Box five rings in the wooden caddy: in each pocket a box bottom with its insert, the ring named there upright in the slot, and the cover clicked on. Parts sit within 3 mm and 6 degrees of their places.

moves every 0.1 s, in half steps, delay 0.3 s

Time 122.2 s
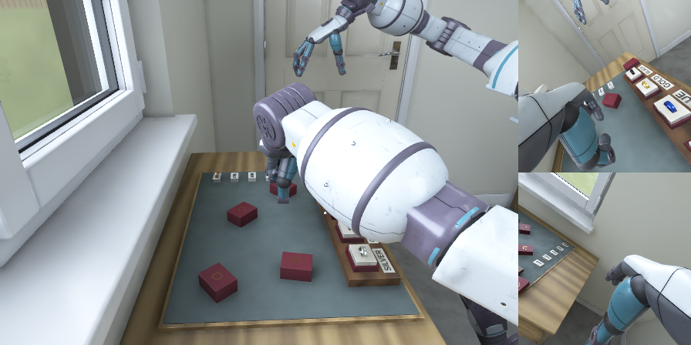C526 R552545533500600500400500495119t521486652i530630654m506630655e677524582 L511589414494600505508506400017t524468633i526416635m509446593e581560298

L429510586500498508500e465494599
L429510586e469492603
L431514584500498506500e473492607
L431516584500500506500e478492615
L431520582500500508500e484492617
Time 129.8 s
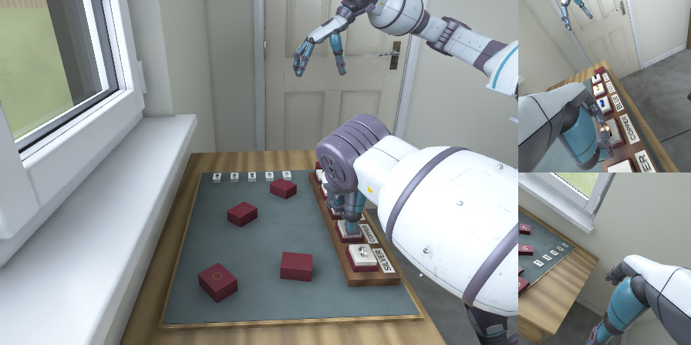C526 R552545533500600499400500495119t521486652i530630654m506630655e677524582 L545596390512599506508505400007t524462634i527426636m509445579e603562271

L508504500499500524500
L506504500501502518500
L504506500
L502506500500500500500
hold
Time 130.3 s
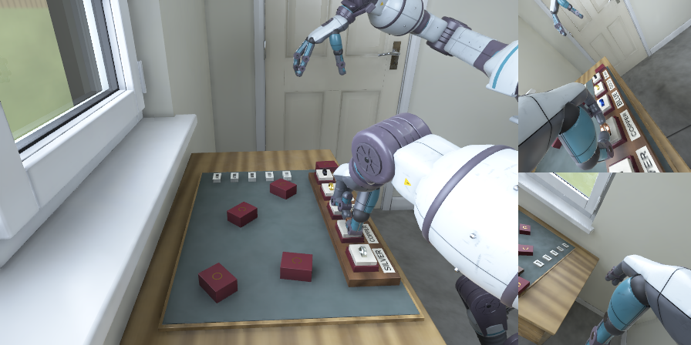C526 R552545533500600499400500495119t521486652i530630654m506630655e677524582 L545596390488599505507506400007t524462634i527426636m509445579e608562266

hold
hold
L500500500
Lt501492497i501508496
L500502500500502500500t500497499i500503499
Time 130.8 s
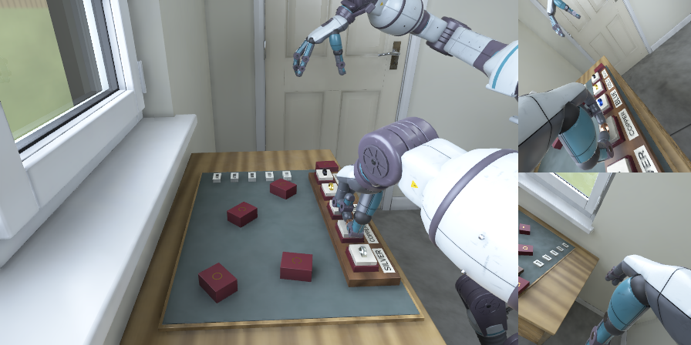C526 R552545533500600499400500495119t521486652i530630654m506630655e677524582 L546597390485599505507506400007t524462634i527426636m509445579e609562266

Lt500501500i500499500
L500500500
Lt500502500i500498500
Lt500502500i500497500m500500501
Lt500504500i499493500m500501507
Lt500507500i499491499m500502509
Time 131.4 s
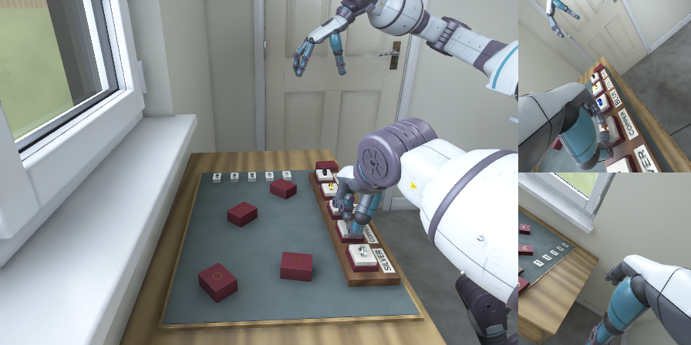C526 R552545533500600499400500495119t521486652i530630654m506630655e677524582 L546597390485599505506506400007t524463634i527426636m509445579e609562266

L500496500i499492499m500502509
L500486500t500503500m500500507
L500474500500498500500m500499505e498484498
L500464500e496476498
L500460500
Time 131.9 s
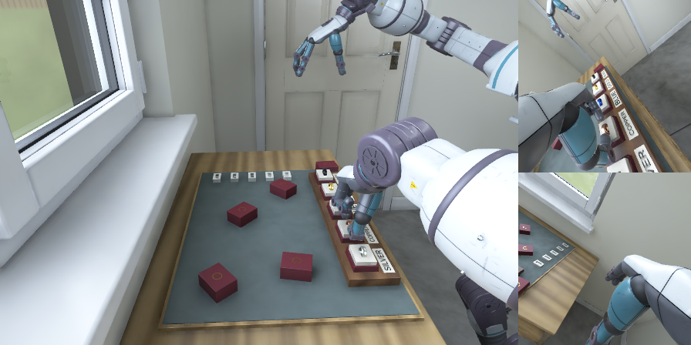C526 R552545533500600499400500495119t521486652i530630654m506630655e677524582 L546597390485599505506506400018t524469634i526416635m509447587e609562266

L500466500m500500501
L500474500
L500482500
L500488500
hold
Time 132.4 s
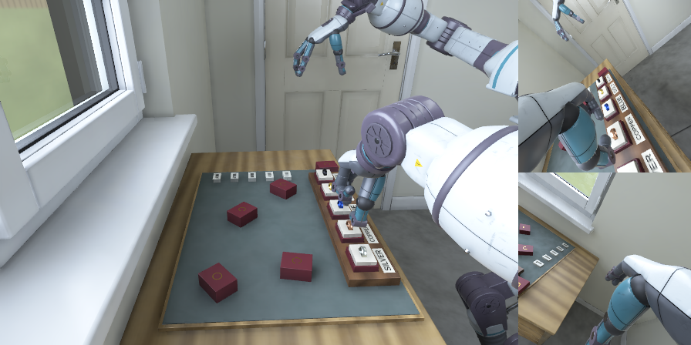C526 R552545533500600499400500495119t521486652i530630654m506630655e677524582 L546589390485599505507506400019t524470634i525414635m509446592e608558266

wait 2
Lt500500501i500498503m500500501
Lt501507509i500489512m499499514
Lt501523518i501473519m498488538
Lt500536518i506463515m499453556
Lt499533510i506469506m501428546
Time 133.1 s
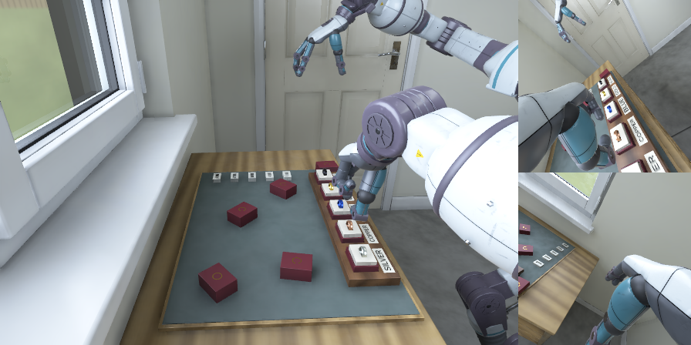C526 R552545533500600499400500495119t521486652i530630654m506630655e677524582 L546586390485599505507506400020t524470634i525414636m509446593e608557266

Lt498521501i507484500m502437523
Lt497510498i504495499m502469503
Lm501488499
hold
hold
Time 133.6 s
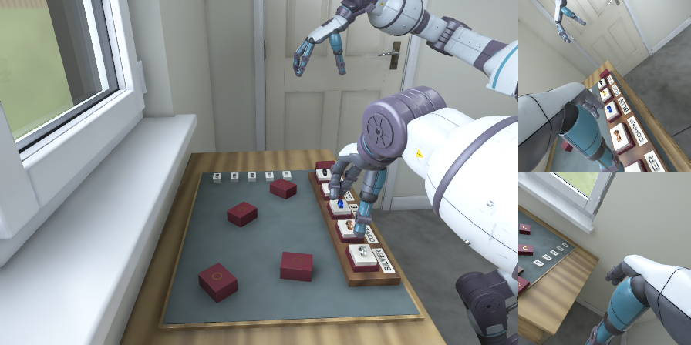C526 R552545533500600499400500495119t521486652i530630654m506630655e677524582 L546586390485599505507506400113t523509653i531372654m508381655e608557266

Lm500499500
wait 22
L488494504500496498500t500495501i500503501m500501500
L474488511500490498500t500492501i500507501m500504500
L455486519500482496500t500489501i500510501m500508500
L441490526500476494500t500489500i500511500m500510500
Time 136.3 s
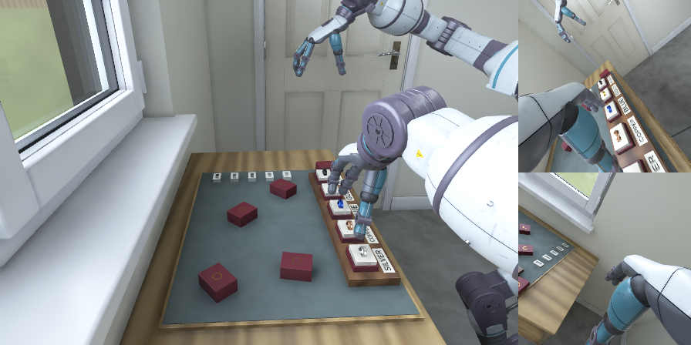C526 R552545533500600499400500495119t521486652i530630654m506630655e677524582 L546586390485599505507506400119t521514652i534370654m509370655e608557266

L425494530498472494500t500489500i500510500m500511500e453486541
L417498535498468494500t500489500i500510500m500511500e449484548
L411500537500464494500t500489500i500510500m500511500e448488554
L411506537500464494500t500489500i500511500m500511500e450492556
L409508535500464494500t500489500i500511500m500511500e452494558
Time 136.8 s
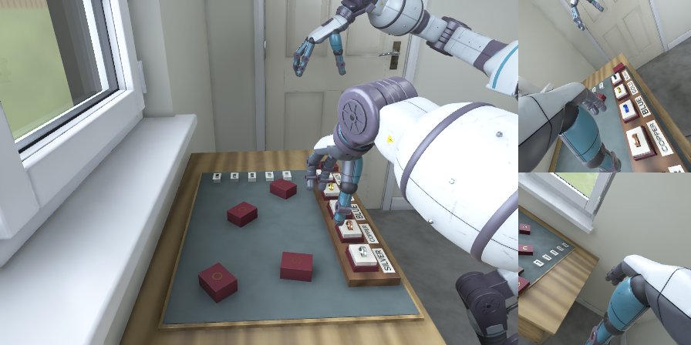C526 R552545533500600500400500495119t521486652i530630654m506630655e677524583 L536584394489599503520505402099t522500653i533383655m509379654e599555273

L411510535500464494500t500491500i500511500m500511500e454496559
L411516535502464496500t500498500i500504500m500510500e458498557
L413520535502464496500t500498500i500504500m500505500e460498559
L421526530502468496500t500503500i500501500m500500499e466502555
L433528526502474498500t500497500i500503500m500501500e472506549
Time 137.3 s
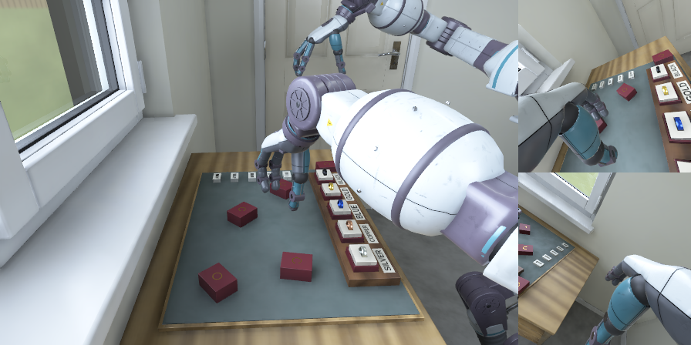C526 R552545533500600500400500495119t521486652i530630654m506630655e677524583 L512585404497600499552501415063t521483653i533401655m509398655e586553288

L455530517502482500500t499500500i500501500
L472528511500488500500t500499500m500500501
L486520504t500493499i500504499m500503499
L494514502500498502500t500499500i500500499m500501500
Lt500497500i500501500m500502500
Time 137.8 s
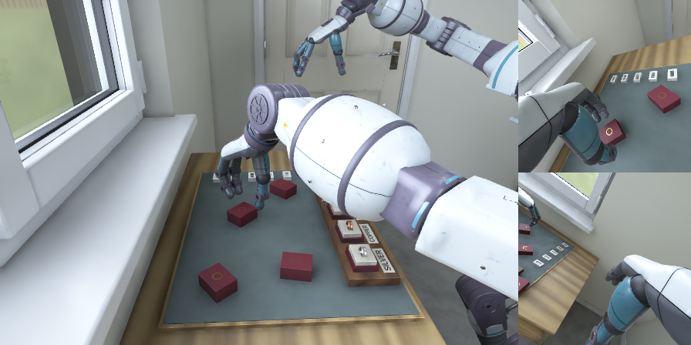C526 R552545533500600500400500495119t521486652i530630654m506630655e677524583 L494591411501600501572499430057t521481653i533405655m509403654e578554301

Lt500502501i500498501
Lt500501500
Li500499500
L500502500
L500508500500498500500
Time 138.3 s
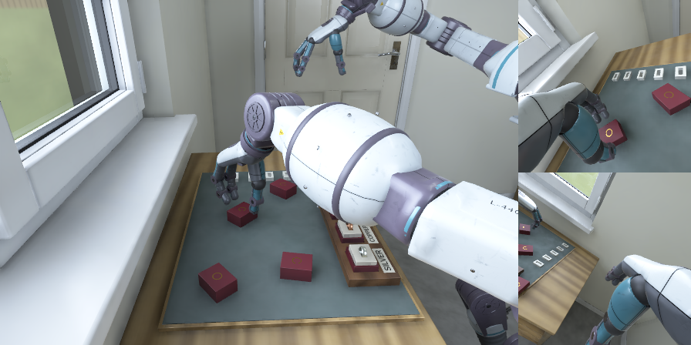C526 R552545533500600499400500495119t521486652i530630654m506630655e677524582 L492594412501600501574500432053t521479653i533405655m509405655e577555302

L502514498
L502520498
L500522498t500498500i500502500m500502500
L500520500t500495500i500505500m500505500
L500514500m500505500
Lt500496500i500505500m500505500
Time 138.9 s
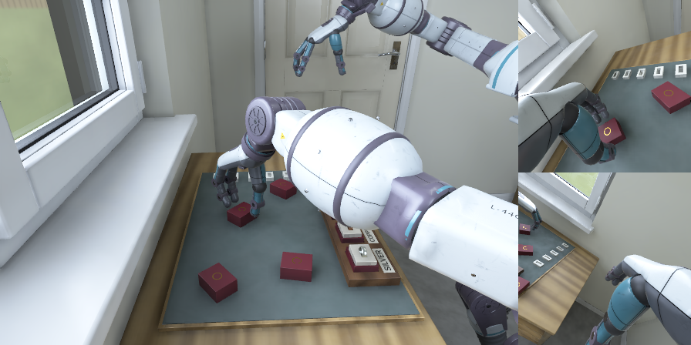C526 R552545533500600499400500495119t521486652i530630654m506630655e677524582 L492596412501600501574500433054t521479653i533405655m509405655e578557302

Lt500496500i500505500m500505500
Li500505500m500505500
Lt500501500i500505500m500501500
Lt501489498i500505499m500505498
Lt502476494i499510497m500510496
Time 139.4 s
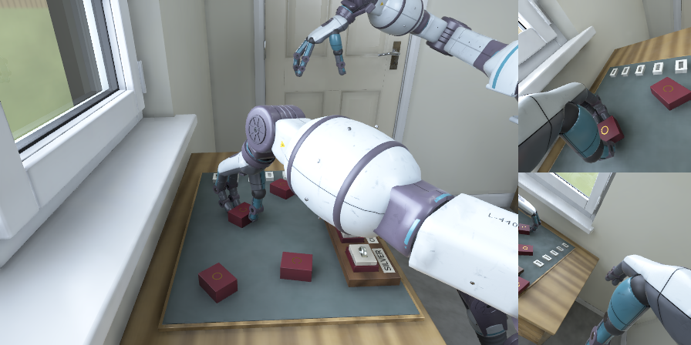C526 R552545533500600499400500495119t521486652i530630654m506630655e677524582 L492600412501600501574500433043t521474653i533411655m509412655e578558302

L500498500t503465490i498514496m499515494
L502484502500498502500i498515496
L506468504500496502500t503467491i498516496m499516495e498478498
L524452509500490502500
L547446517500482502500
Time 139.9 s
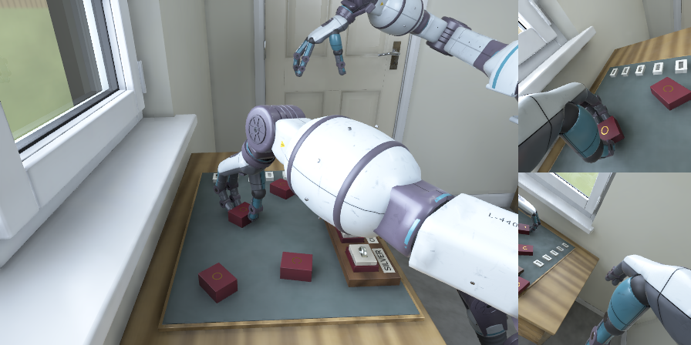C526 R552545533500600499400500495119t521486652i530630654m506630655e677524582 L492599412501600501574500433038t521472653i534414654m509414654e578558302

L573452526498472504500
L587458531498466504500e500472494
L597470537498462504500e494474506
L599478537498462504500e489478518
L599482539498462504500e483482529
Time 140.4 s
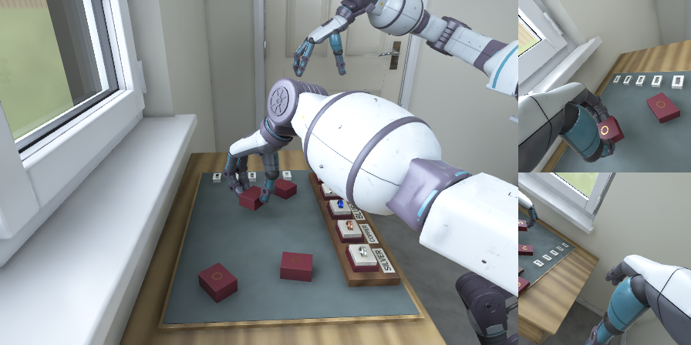C526 R552545532500600499400500495119t521486652i530630654m506630655e677524582 L500589415498600501582502443038t521472653i533414654m509414654e579552300

L597488539498462504500e477482541
L597494539496462502500e472484555
L597498539494462502500e468486567
L587502535494466502500e468490573
L573508530496472502500e474474565
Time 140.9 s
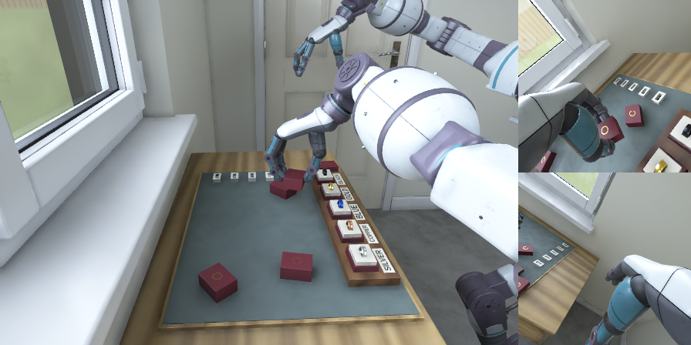C526 R552545532500600499400500495119t521486652i530630654m506630655e677524582 L525583423494600499596506473038t521472653i533414654m509414654e576547304

L551518520496480500500e481462545
L528520511496488500500e489472528
L512520504e495494516
L504516502
hold
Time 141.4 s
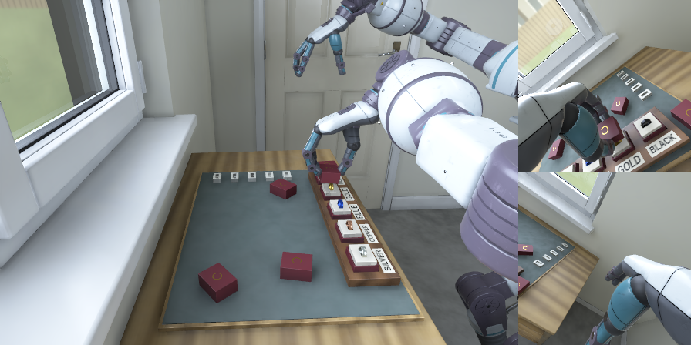C526 R552545533500600499400500495119t521486652i530630654m506630655e677524583 L545584431492600495600508500038t521472653i533414654m509414654e570542318

hold
L500500500
hold
hold
L504506500
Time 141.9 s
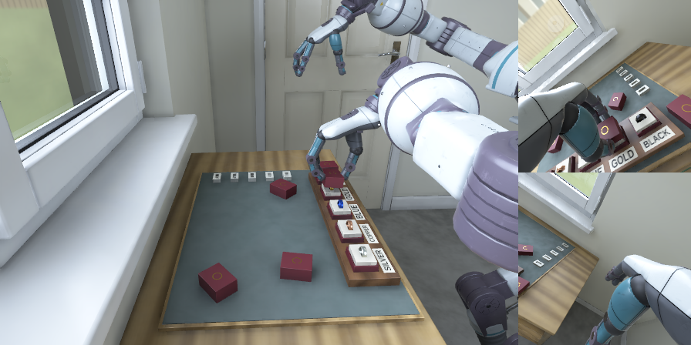C526 R552545533500600499400500495119t521486652i530630654m506630655e677524582 L546588431492599493600508502038t521472653i533414654m509414654e569542320

L506512498500502502500
L504514498
L500508498500500502500
L498504498
L496504496
L494506494504500494500
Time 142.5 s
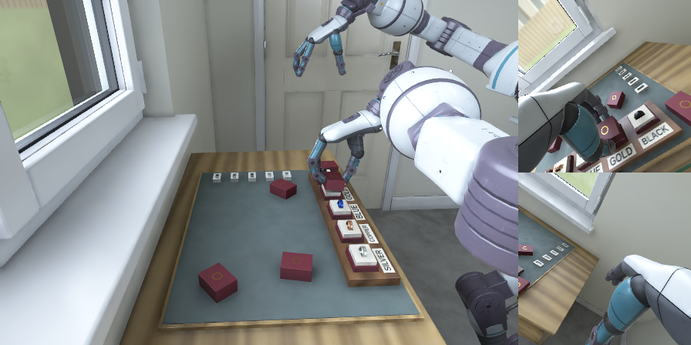C526 R552545533500600499400500495119t521486652i530630654m506630655e677524582 L547590431491599493600509501038t521472653i533414654m509414654e569543319

L494508492510500490500
L494510494512500488500
L496510496510500490500
L498508498
L500506500502500498500
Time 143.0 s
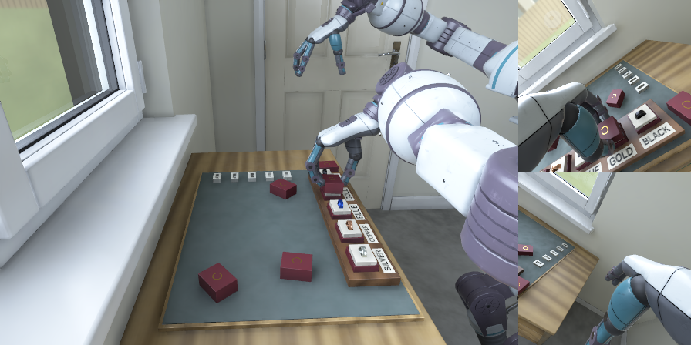C526 R552545533500600499400500495119t521486652i530630654m506630655e677524582 L546591430496600497600504502038t521472653i533414654m509414654e570545317

hold
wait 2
L500510500
L500516500e502502498
L500520500
L500524500
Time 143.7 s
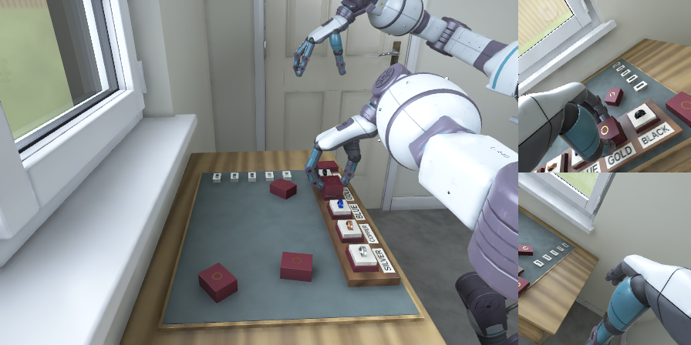C526 R552545532500600499400500495119t521486652i530630654m506630655e677524582 L546592430499600501600501502038t521472653i533414654m509414654e571548314

L500526500
hold
L498518500
L498512500
L498506500
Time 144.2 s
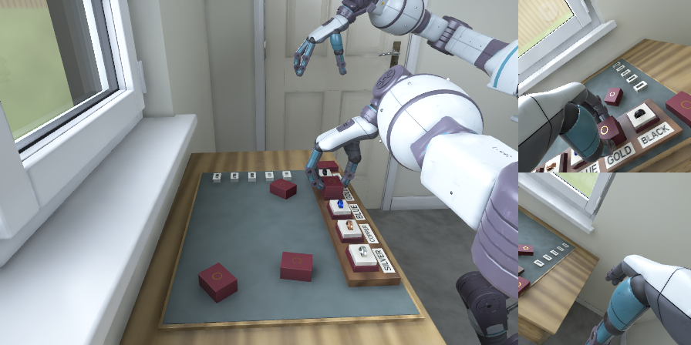C526 R552545532500600499400500495119t521486652i530630654m506630655e678524582 L546593430499600501600501502038t521472653i533414654m509414654e572548314

L500502500
L500502500
hold
hold
Lt501483496i499508498m500508497
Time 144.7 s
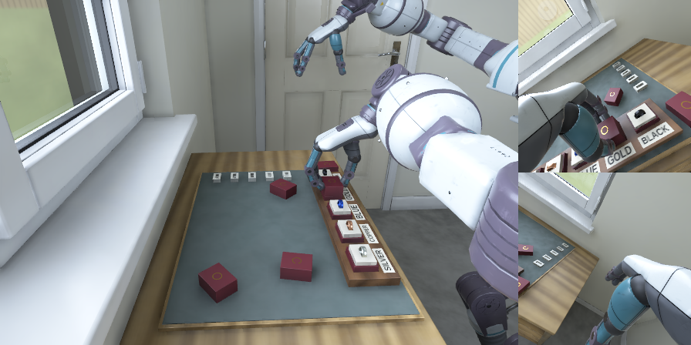C526 R552545533500600499400500495119t521486652i530630654m506630655e678524582 L546592430500600501600500502038t521472653i533414654m509414654e571548314

L498502500500502500500t500501500i500501500m500501500
Li500499500m500499500
hold
Lt500499500i500499500m500499500
Lt500500499i500499500m500499500
Lt500504500i500495500m500495500
L500498500i500495500m500494500
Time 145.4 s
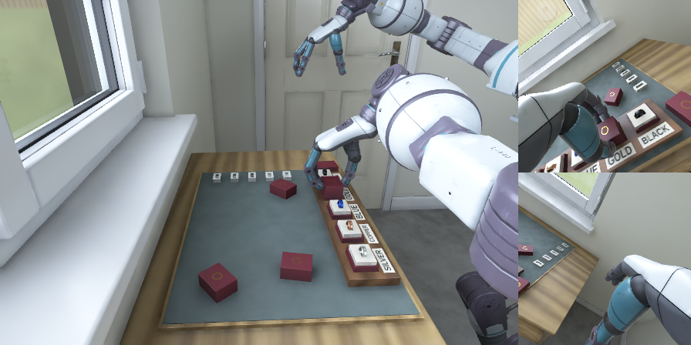C526 R552545533500600499400500495119t521486652i530630654m506630655e678524582 L546592430500600501600500501043t521475653i533412655m509412654e572548314

L500482500m500496500
L502468502500496500500t500500501i500499500
L506466510500482500500t500499500e487462530
L507476520500466500500t500501500i500498500m500498500e480432555
L481488531498450498500e476402577
L449498536498440498500e479394597
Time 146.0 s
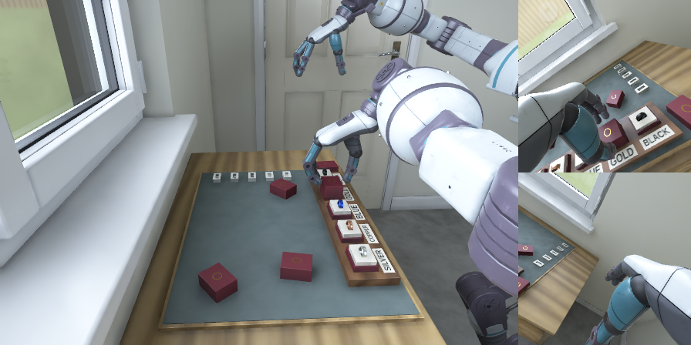C526 R552545532500600499400500495119t521486652i530630654m506630655e677524582 L546588430500600501600500503051t521478653i533407655m509407655e571546314

L421510536498434498500e483400609
Re500504500 L409518533498436498500e491418610
L409522527500446500500e493454594
L417522521500458502500e492496572
L438528510500474500500e492522548
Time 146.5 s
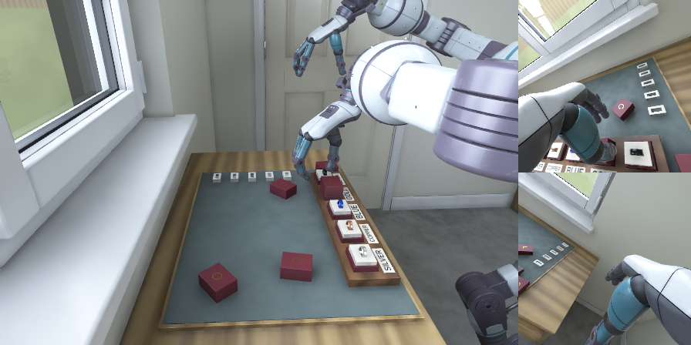C526 R552545533500600500400500495119t521486652i530630654m506630655e677525583 L536588438501600500587499549054t521479653i533405655m509405655e566525334

L456524505500486500500
L472516501
L486512500
L494504500500500502500
L500502500
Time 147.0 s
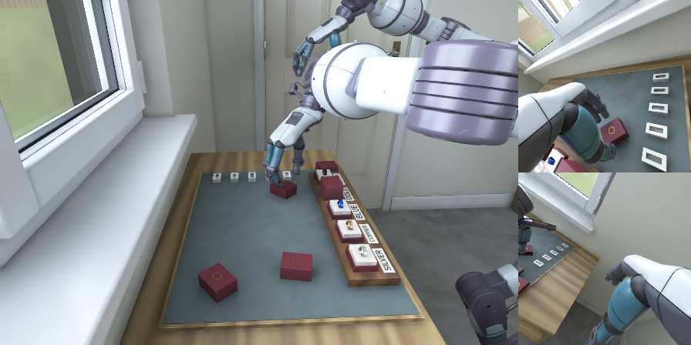C526 R552545533500600499400500495119t521486652i530630654m506630655e677524583 L519593442502600500570498571054t521479653i533405655m509405655e565522350

hold
hold
L500508500500498502500
L502514500
L502522502
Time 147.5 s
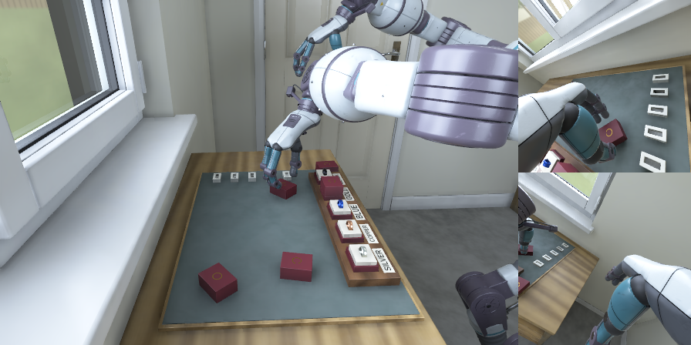C526 R552545533500600499400500495119t521486652i530630654m506630655e677524583 L518594442501600500570499571054t521479653i533405655m509405655e564523351

L500522500t500498500i500502500m500502500
L500520500t500495500i500505500m500505500
L500512500t500495500m500505500
L500506500t500495500i500505500m500505500
Lt500496500i500505500m500505500
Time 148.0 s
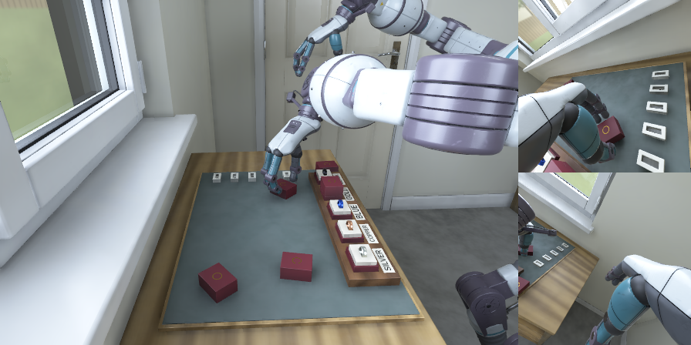C526 R552545533500600499400500495119t521486652i530630654m506630655e677524583 L518599442500600500569500572052t521478653i533406655m509406655e564526352

Lt500496500i500505500m500505500
Li500502499m500502499
Lt502483496i499507498m499507497
Lt503470492i499513497m499513495
L500498500t503467490i498515497m499515495
L500484500t503467490i498517496m500516495e502484500
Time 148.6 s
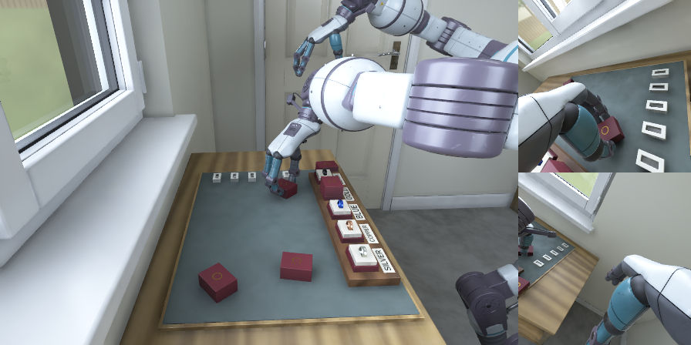C526 R552545533500600499400500495119t521486652i530630654m506630655e677524583 L518600442500600500569500572041t521474653i534412655m509412655e564527351

L504466502498504500500
L520448509496516500500i499518496
L540442515496532502500
L561446522494548502500e509452478
Re500500500 L573456526492558502500e511452476
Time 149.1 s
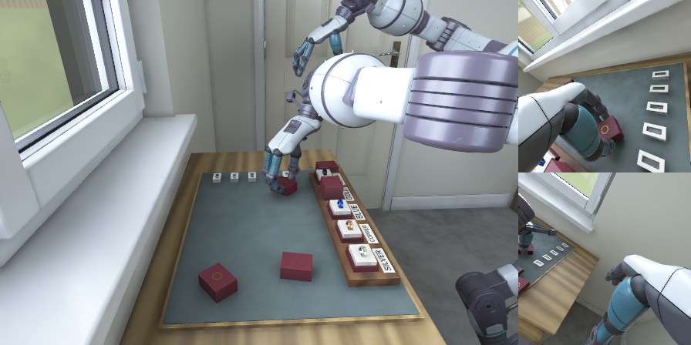C526 R552545532500600499400500495119t521486652i530630654m506630655e677524583 L518597442500600500570500571038t522471653i533413654m509413654e564524351

L579470528492562502500e511460476
L577478528494562502500e509472474
Re500502500 L571494524494556502500e505484476
L561502520496546502500e505488480
L542514513498532500500
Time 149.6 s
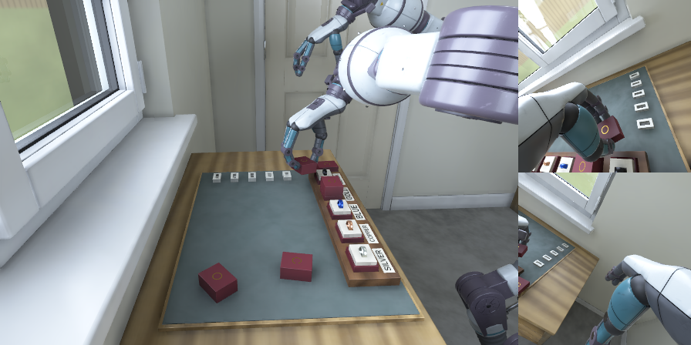C526 R552545533500600499400500495119t521486652i530630654m506630655e677524583 L533585447497600494593505537038t521471653i534413655m510413654e567513346

L522514509500520500500
L510520504
L504516502
hold
hold
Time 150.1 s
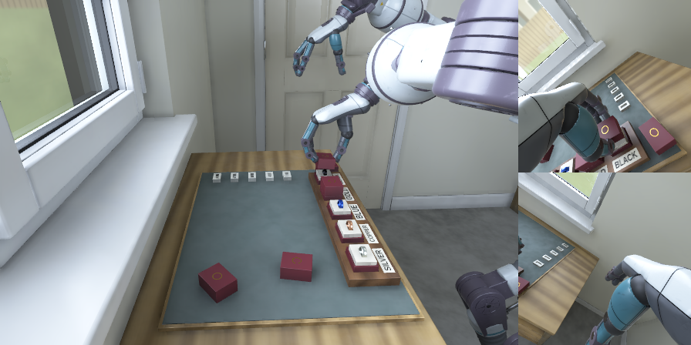C526 R552545533500600499400500495119t521486652i530630654m506630655e677524583 L546586451492599493600508502038t521471653i534413655m510413654e568511342

hold
hold
L500508498502500502500
L502514496
L502514496
L500508498
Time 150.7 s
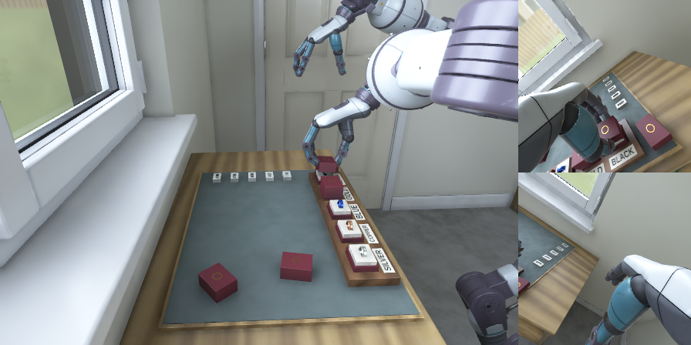C526 R552545533500600499400500495119t521486652i530630654m506630655e677524583 L546588451492599493600508501038t521471653i534413655m510413654e567512342

L498504498
L496502496
L494504494506498496500
L494508494510498490500
L494510494510500488500
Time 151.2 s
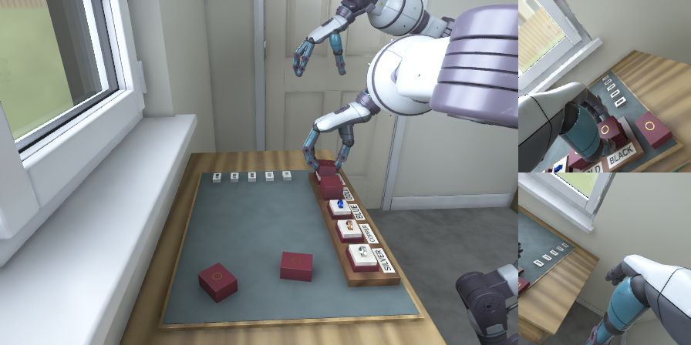C526 R552545533500600499400500495119t521486652i530630654m506630655e677524583 L546590451492599494600508501038t521471653i534413655m510413654e567514341

L496510496508500490500e501512478
L498510498506500494500
L498506500
hold
hold
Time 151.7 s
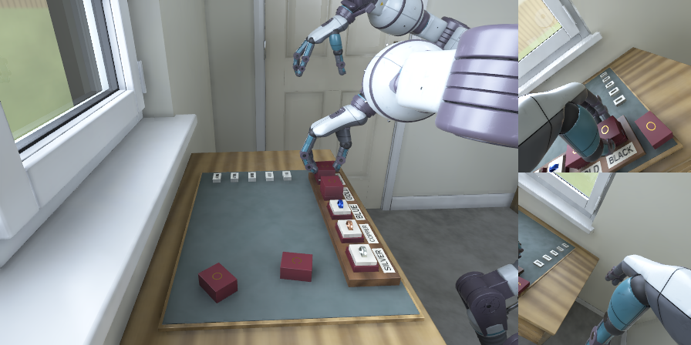C526 R552545532500600499400500495119t521486652i530630654m506630655e677524583 L545592450499600500600501502038t521471653i534413655m510413654e567518336

hold
L500510500
L500516500
L500520500t505467490
L500524500
L500526500t503467490
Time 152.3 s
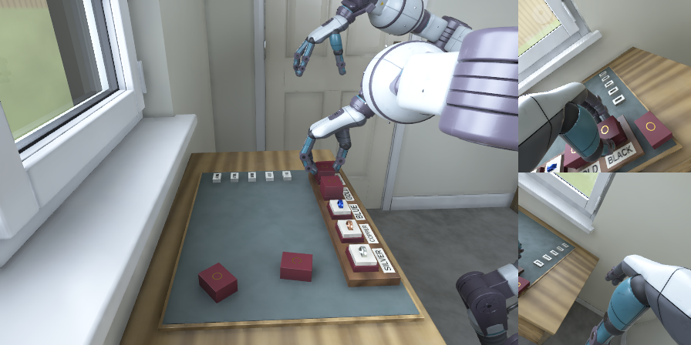C526 R552545532500600499400500495119t521486652i530630654m506630655e678524583 L545592450500600501600500502038t521471653i534413655m510413654e567518336

hold
L498518500
L498512500
L500506500
L500504500
L500502500
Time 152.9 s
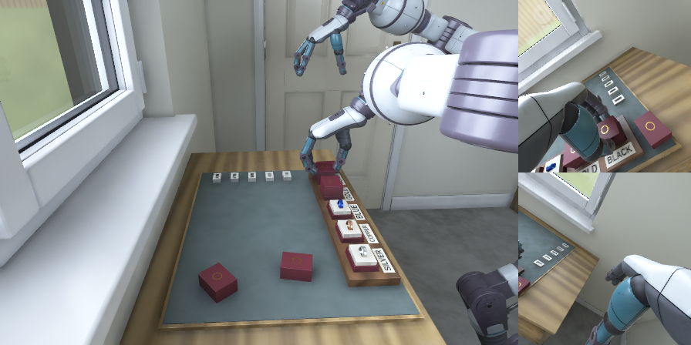C526 R552545532500600499400500495119t521486652i530630654m506630655e678524583 L545593450499600501600501502038t521471653i534413655m510413654e567519336

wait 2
L500502500500502500500t502483496i499508498m499509497
Lt500501500i500501500m500501500
Li500499500m500499500
hold
L500502500t500499500i500499500m500499500
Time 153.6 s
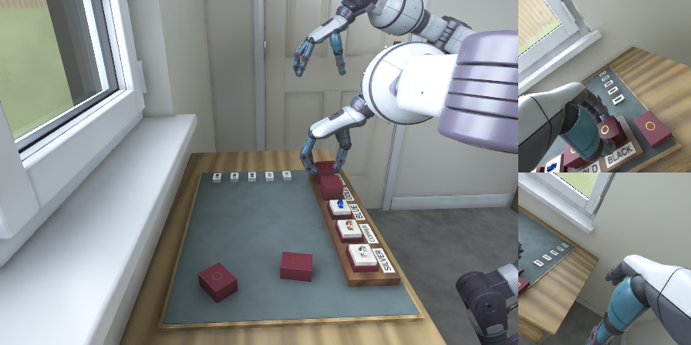C526 R552545533500600499400500495119t521486652i530630654m506630655e678524583 L545592450500600501600500502038t521471653i534413655m510413654e567519335

Lt500500499i500499500m500499500
Lt500504500i500495500m500495500
L500498500t500505500i499494500m500494500
L500488500i499497500m499496500e502486502
L500476504500498500500t500501500m499500500
L505470520500496500500
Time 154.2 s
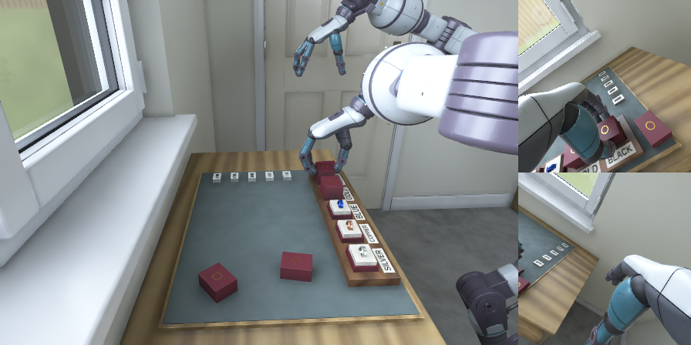C526 R552545533500600499400500495119t521486652i530630654m506630655e678524583 L545593450500600501600500501047t521475653i534409655m510408655e567519335

L511470542500494500500t500501500i500498500m500499500
L520486565498494500500t500505501i500495500m500495500e492486578
L525504581498492500500t500507501i500492500m500492500e489498596
L520520579498492500500t500506500e491510592
L518528563500494500500e494516578
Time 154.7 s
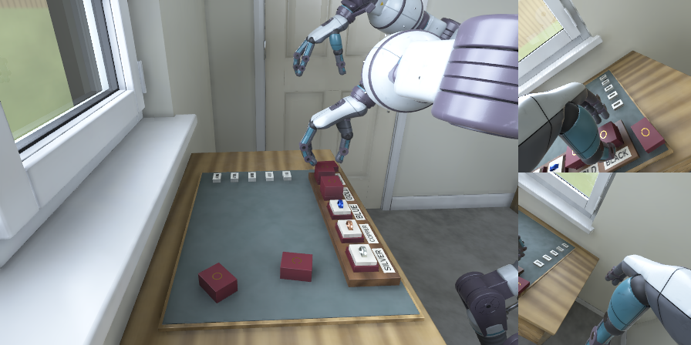C526 R552545532500600500400500495119t521486652i530630654m506630655e677525583 L547587455500600501600500504052t521478653i534406655m509406655e567516339

L511530540500496500500e496518548
Re502498500 L507526522500498500500e497514530
L502520510
L500510504
hold
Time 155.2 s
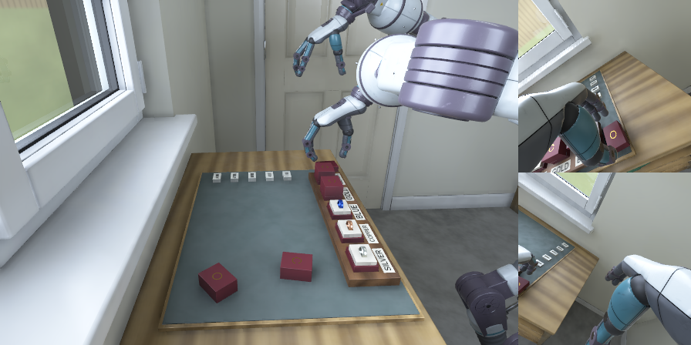C526 R552545533500600499400500495119t521486652i530630654m506630655e677525583 L551592471500600500600500510066t521485653i534399655m509399655e565518360

L500502500
hold
hold
L504508500
L504516500500498500500
L504522500
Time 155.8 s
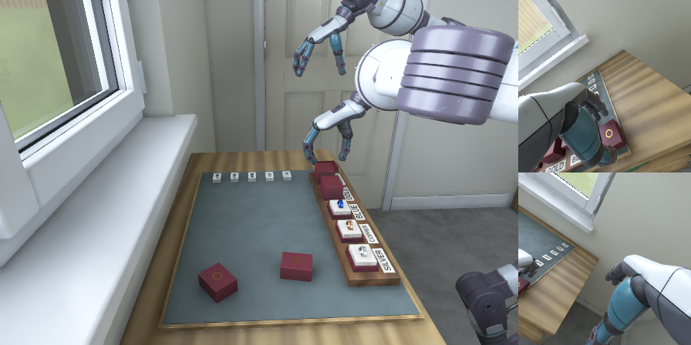C526 R552545533500600499400500495119t521486652i530630654m506630655e677525583 L551594472500600500600500510066t521485653i534399655m509399655e565519361

L500524500t501496500i500502500m500502500
L500520498t501493500i500505500m500505500
L500514498m500505500
Li500505500m500505500
Lt500497500i500505500m500505500
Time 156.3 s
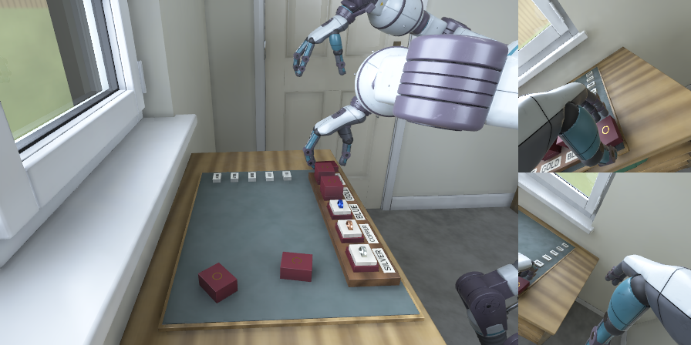C526 R552545533500600499400500495119t521486652i530630654m506630655e677525583 L552599472500600500599500511064t521483653i534400655m509399655e564522362

Lt500497500i500506500m500501500
Lt500495499i500503499m500502499
Lt501482497i499508499m500508498
Lt502470493i499513497m499514496
L500498500t503467492i498516497m499516496
